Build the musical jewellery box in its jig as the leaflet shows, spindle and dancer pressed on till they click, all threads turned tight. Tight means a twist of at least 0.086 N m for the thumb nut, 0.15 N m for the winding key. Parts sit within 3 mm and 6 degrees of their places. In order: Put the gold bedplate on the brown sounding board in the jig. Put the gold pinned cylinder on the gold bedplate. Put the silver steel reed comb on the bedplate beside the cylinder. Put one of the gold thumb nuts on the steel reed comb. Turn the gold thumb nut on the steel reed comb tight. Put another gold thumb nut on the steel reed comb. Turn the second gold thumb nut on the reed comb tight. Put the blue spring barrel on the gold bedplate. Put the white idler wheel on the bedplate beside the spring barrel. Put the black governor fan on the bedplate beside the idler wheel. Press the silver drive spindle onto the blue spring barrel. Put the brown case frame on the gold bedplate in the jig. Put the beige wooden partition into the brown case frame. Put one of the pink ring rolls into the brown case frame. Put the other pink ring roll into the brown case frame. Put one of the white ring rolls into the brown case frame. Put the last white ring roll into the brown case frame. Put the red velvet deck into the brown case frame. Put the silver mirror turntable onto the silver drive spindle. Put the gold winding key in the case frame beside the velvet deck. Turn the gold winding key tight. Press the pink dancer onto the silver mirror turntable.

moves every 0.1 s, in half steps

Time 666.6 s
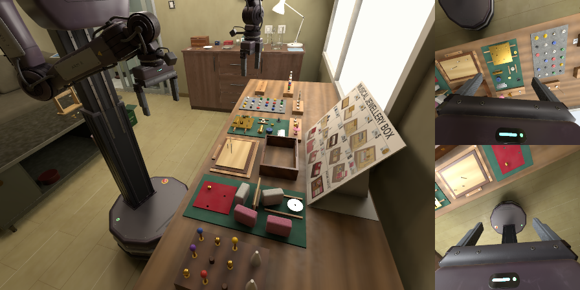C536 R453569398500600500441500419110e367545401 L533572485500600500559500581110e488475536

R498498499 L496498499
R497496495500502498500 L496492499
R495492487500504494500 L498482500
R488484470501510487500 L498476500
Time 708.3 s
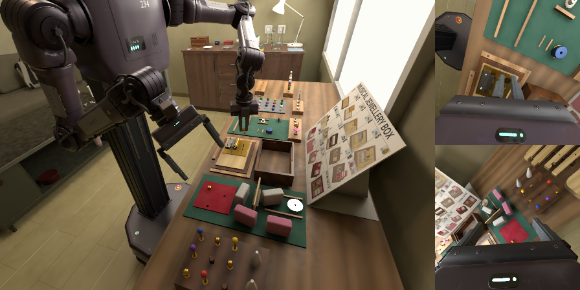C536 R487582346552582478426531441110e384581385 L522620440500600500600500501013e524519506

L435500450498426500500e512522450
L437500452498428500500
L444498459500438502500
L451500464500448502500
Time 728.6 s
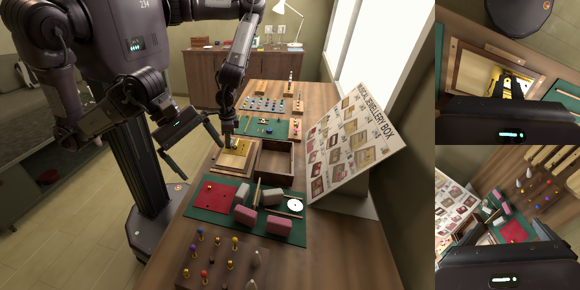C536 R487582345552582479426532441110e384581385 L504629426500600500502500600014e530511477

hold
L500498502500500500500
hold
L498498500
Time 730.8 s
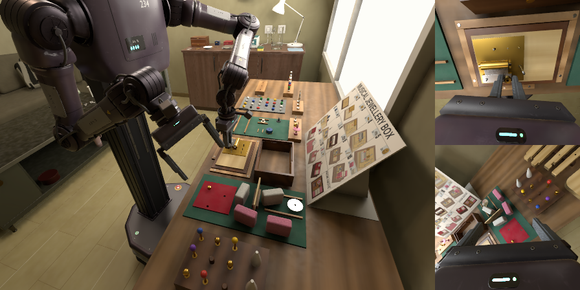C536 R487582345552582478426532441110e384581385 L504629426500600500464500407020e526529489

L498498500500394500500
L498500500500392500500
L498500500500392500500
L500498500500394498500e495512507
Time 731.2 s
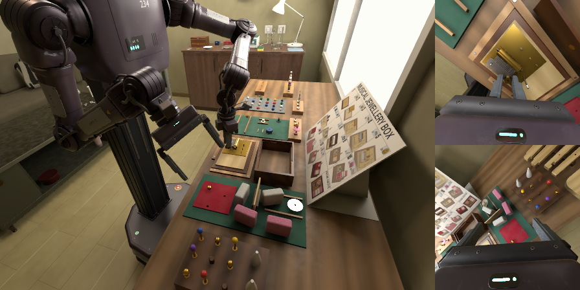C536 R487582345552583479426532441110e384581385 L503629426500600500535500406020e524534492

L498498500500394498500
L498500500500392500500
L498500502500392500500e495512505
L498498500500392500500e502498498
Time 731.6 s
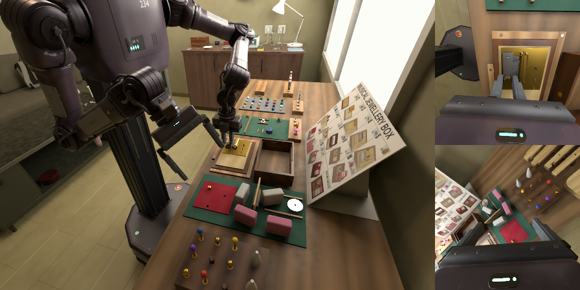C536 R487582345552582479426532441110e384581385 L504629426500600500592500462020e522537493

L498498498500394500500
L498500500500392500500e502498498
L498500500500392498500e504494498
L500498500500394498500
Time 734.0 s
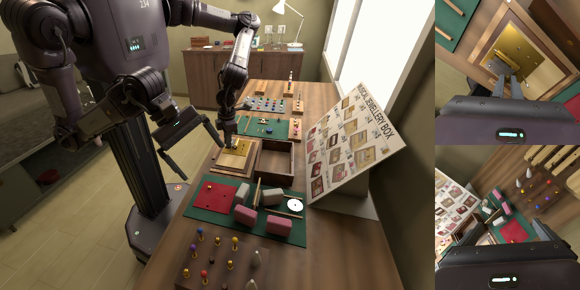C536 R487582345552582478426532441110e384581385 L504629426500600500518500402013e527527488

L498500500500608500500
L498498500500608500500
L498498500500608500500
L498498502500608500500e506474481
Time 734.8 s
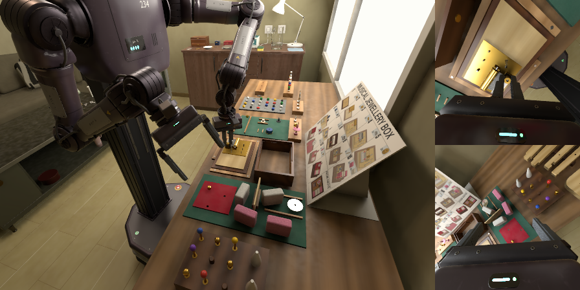C536 R487582345552583479426532441110e384581385 L504629426500600500402500479013e529516481

L498498502500608500500e501488490
L498498502500606500500e499496496
L498498502500606500500e500498500
L498498502500608500500
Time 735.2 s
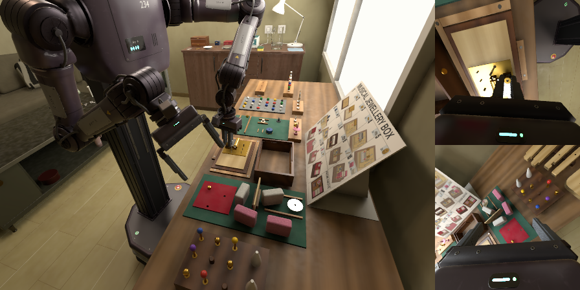C536 R487582345552583479426532441110e384581385 L504629426500600500424500565013e530515479

L498498500500608500500
L498498500500608500500
L498498500500600500510
L498498502502562500507
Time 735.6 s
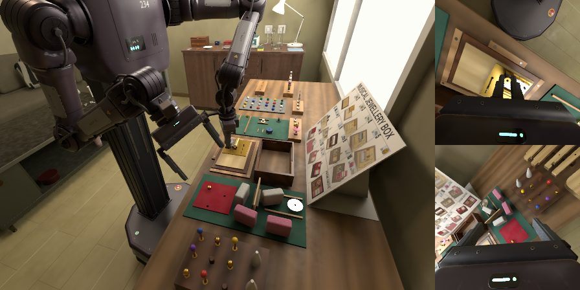C536 R487582345552582478426532441110e384581385 L504629426500600500494500600013e530509475

hold
L498498502500502500500
hold
hold
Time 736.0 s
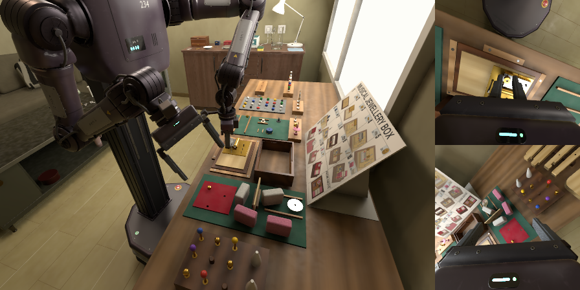C536 R487582345552582479426532441110e384581385 L503629426500600500504500600020e530509474

hold
hold
hold
L498500500500456500500
L498500500500414500500
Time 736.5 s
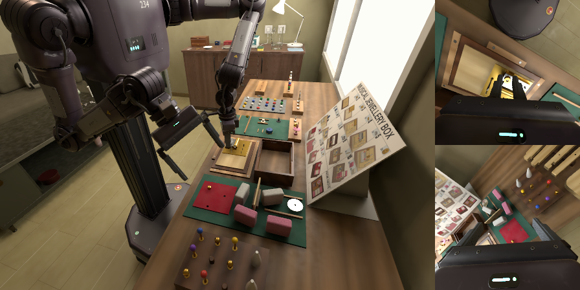C536 R487582345552582479426532441110e384581385 L503629426500600500490500599020e530510475

L500498500500400500500
L498498500500398500500
L498500500500396498500
L498500500500398498500
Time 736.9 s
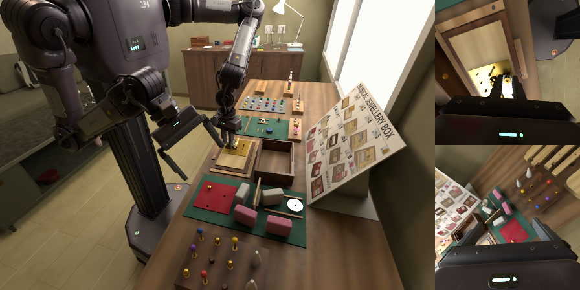C536 R487582345552582479426532441110e384581385 L504629426500600500417500556020e529516480

L498498500500398500500
L498498500500396500500
L500500500500398500500
L500500500500398498500e495520511
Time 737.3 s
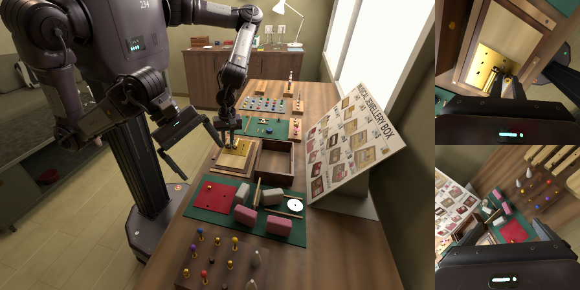C536 R487582345552582479426532441110e384581385 L504629426500600500400500491020e528522485

L498500502500398498500
L496498501500398500500
L498498500498398500500
L498500500500398500500e495516511
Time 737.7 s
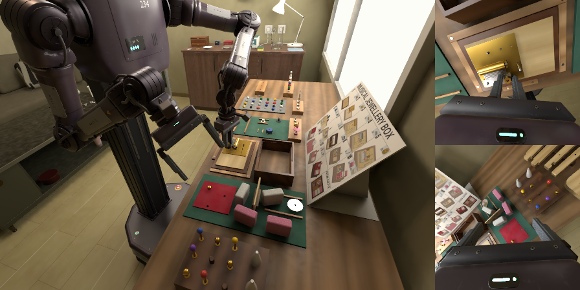C536 R487582345552582479426532441110e384581385 L504629426500600500444500417020e527527488

L498500500500398500500
L498498500500398498500
L498498500500398498500
L498500500500398500500
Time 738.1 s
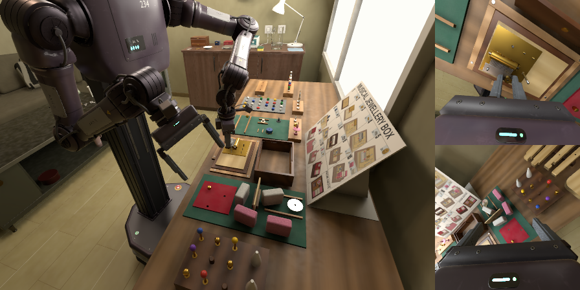C536 R487582345552582479426532441110e384581385 L504629426500600500519500402020e525531490

L498500500500398500500e495514505
L498500500500398500500
L500498500500398500500
L498498502500396500500
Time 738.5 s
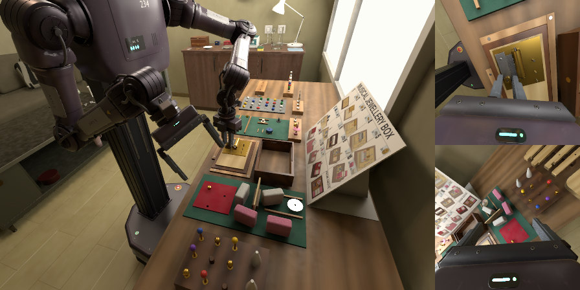C536 R487582345552582479426532441110e384581385 L504629426500600500577500436020e524535492

L498498500500398500500
L498500500500406500492e494512503
L498500500500440500500
hold
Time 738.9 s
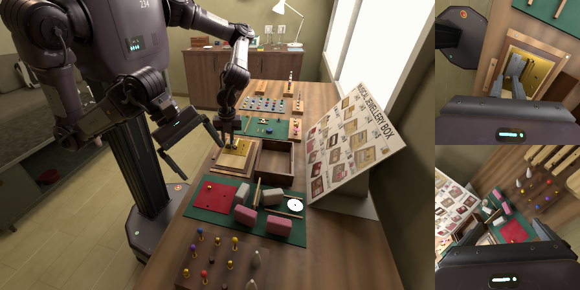C536 R487582346552583479426532441110e384581385 L504629426500600500600500495020e522537494

hold
hold
L498498500500500500494
hold
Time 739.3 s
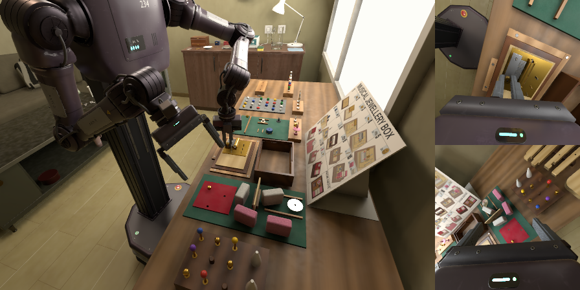C536 R487582345552582478426532441110e384581385 L504629426500600500600500497013e522537494

hold
L498498500500508500500
L498498500500546500500
L498498500500584500500
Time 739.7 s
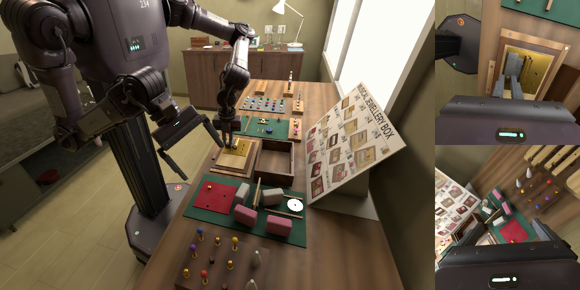C536 R487582345552582478426532441110e384581385 L504629426500600500598500482013e523537493

L498498500500602500500
L498498500500606500500e511480489
L498498500500606500500
L498498500500604500500
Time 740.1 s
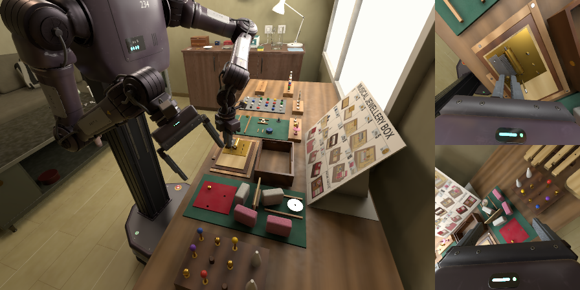C536 R487583345552583479426532441110e384581385 L504629426500600500547500412013e524533491

L498498500500604500500
L498498500500606500500e508478487
L498498500500606500500
L498498500500606500500
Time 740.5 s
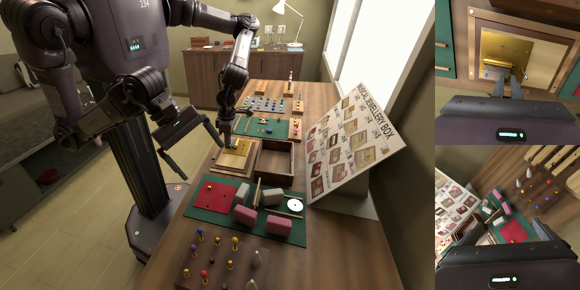C536 R487582345552582478426532441110e384581385 L504629426500600500479500402013e526529489

L498498502500606500500
L498498502500606500500e508476485
L498498502500606500500
L498498502500606500500
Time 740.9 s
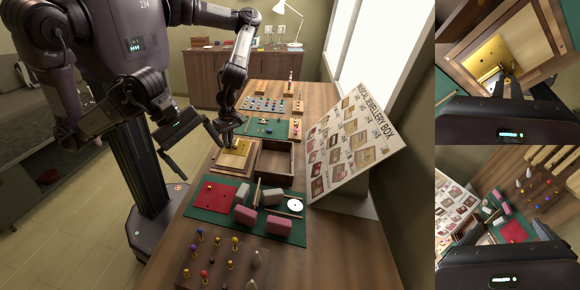C536 R487583345552583479426532441110e384581385 L504629426500600500415500448013e528524487

L498498502500606500500
L498498502500606500500e505474479
L498498500500606498500
L498498498500606498500
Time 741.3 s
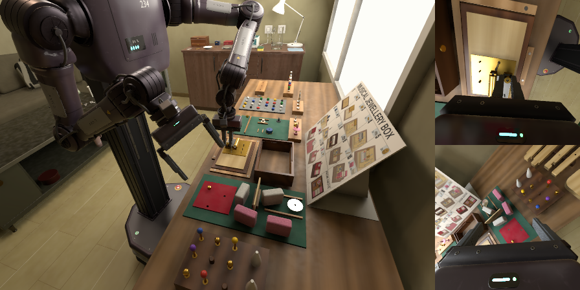C536 R487582345552582478426532441110e384581385 L504629426501600500406501535014e529519483

L498498500500606500500
L498498500500598500500
L498498500500562500500
L498498500502522500500
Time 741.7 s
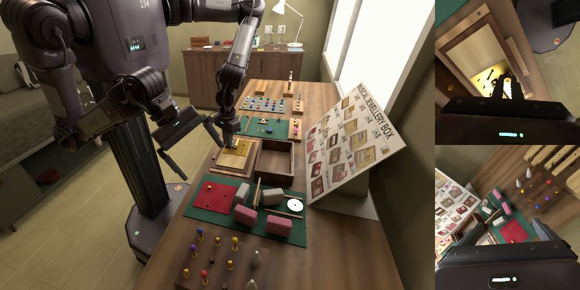C536 R487582345552582478426532441110e384581385 L504629426500600500439500579014e530515480

hold
L498498500500500500500
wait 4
L498498500500530500500
L498498500500554500500
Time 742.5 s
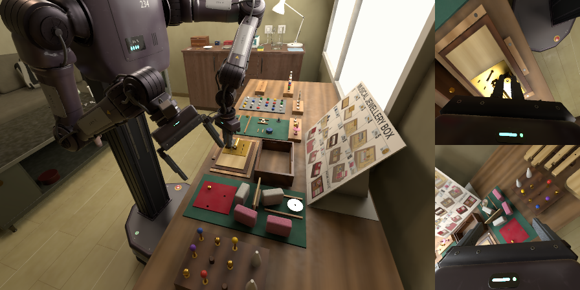C536 R487582346552582478426532441110e384581385 L504629426500600500447500585014e530514479

L498498500500538500500
hold
L498498502500502500500
hold
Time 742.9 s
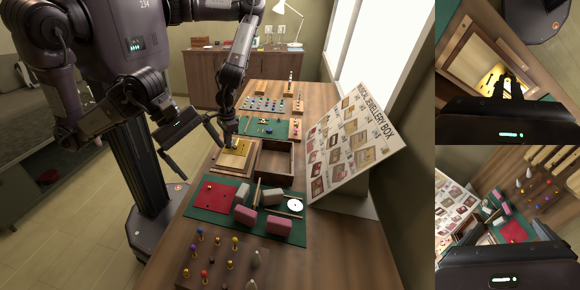C536 R487582345552583479426532441110e384581385 L504629426500600500463500593013e530513478

hold
hold
hold
hold
L498498500500500500510
L498498500500500500507
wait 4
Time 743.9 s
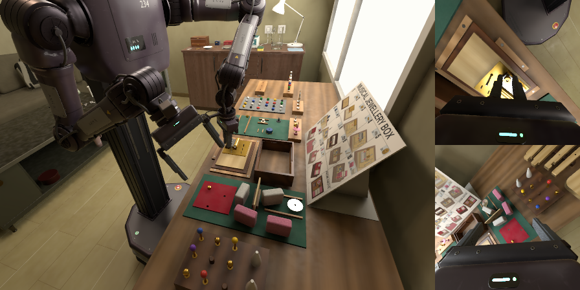C536 R487582345552582479426532441110e384581385 L503629426500600500463500593020e530513478

L500490502
L500474502
L504470516500486500500e500478518
L513482539500464500500e500498559
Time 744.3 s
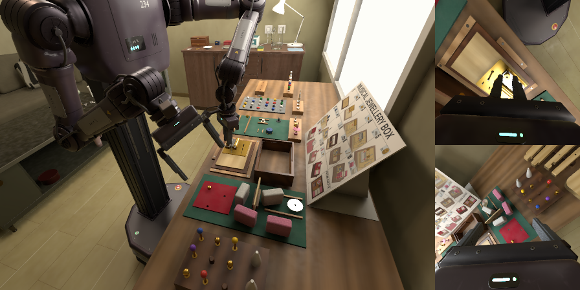C536 R487583345552583479426532441110e384581385 L504625427500600500459500591020e530510480

L522492562500446500503e491516588
L528498577500434500500
L531500581500428500500
L530500579500426500500e469508603
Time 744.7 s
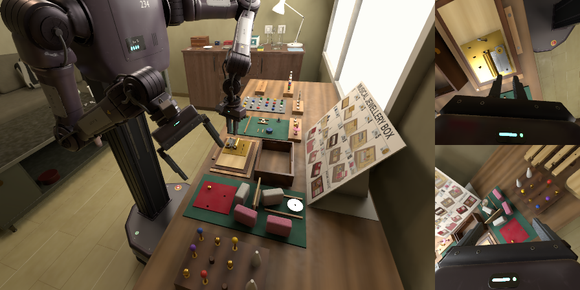C536 R487582346552582479426532441110e384581385 L509624441500600500426500567023e527512501

L530498579500426500500e459512602
L533498580500426498500
L533500580500426498500
L530500579500426500500
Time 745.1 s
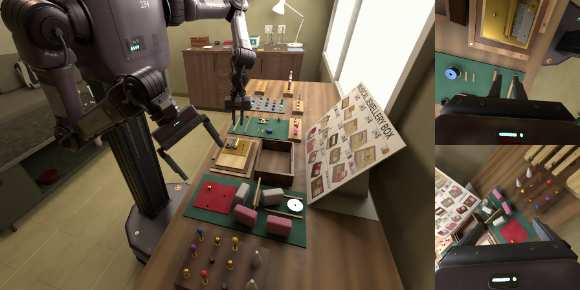C536 R487582346552582479426532441110e384581385 L518624461500600500400500509023e516513523

L530498579500428500500
L530498579500428500500
L530498579500426500500
L530498579502426500500
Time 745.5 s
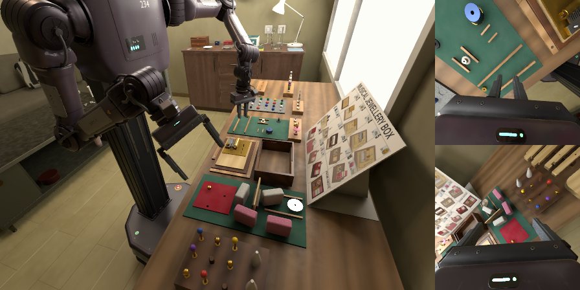C536 R487582346552582478426532441110e384581385 L525624478500600499411500454023e504512536

L530498579502428500500
L530498575500432500500
L522508562500444500500
L513524539500464498500
